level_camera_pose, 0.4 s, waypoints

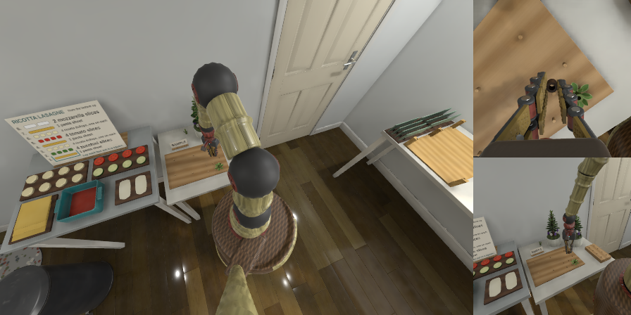R -147 876 550, 0 100 1, 94 0 -34, 15. Base. Camera 959, 0 86 51, 100 0 0
R463719387500600501594500466015 B500500500

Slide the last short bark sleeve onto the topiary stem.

R472688406500600500597500475010
